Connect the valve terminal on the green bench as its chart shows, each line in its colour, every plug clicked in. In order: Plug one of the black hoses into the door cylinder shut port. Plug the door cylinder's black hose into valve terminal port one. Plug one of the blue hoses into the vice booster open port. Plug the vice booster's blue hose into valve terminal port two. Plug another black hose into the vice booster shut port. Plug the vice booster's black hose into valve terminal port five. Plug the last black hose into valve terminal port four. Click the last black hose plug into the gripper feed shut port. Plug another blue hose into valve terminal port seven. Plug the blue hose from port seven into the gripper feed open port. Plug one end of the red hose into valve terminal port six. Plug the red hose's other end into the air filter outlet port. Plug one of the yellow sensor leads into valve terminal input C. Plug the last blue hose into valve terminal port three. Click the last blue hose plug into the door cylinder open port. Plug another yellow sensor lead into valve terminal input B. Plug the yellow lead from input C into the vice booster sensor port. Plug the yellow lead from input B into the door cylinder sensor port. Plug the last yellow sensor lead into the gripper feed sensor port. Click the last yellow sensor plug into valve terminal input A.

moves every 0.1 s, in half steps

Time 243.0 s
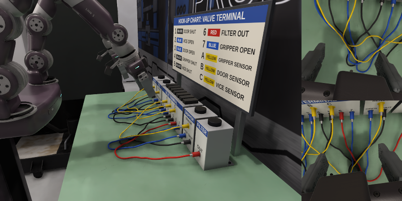C520 R497558427541590516535501406094e421463401 L471560506537593506514501401094e398462490

R499496498499500498500 L574482448500510486500
L550486464501508490500
L525490480
hold
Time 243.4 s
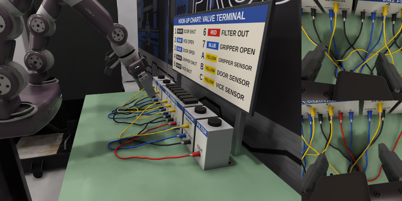C520 R497557427541590516535500406094e421463401 L482558498543590505509501400094e402463488

R497498499
L499498498499500498500
hold
hold
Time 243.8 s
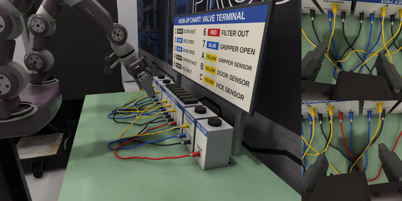C520 R497557427541590516535500406094e421463401 L482558498544590504509500400094e402463488

hold
hold
hold
hold
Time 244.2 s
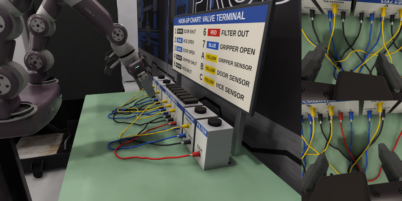C520 R497557427541590516535500406094e421463401 L482558498544590504509500400094e402463488

hold
hold
hold
hold
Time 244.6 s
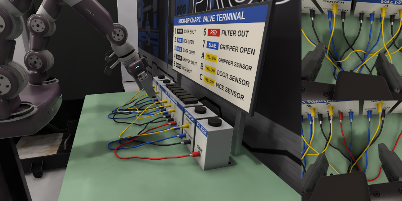C520 R497557427541590516535500406094e421463401 L482558498544590504509500400094e402463488

done
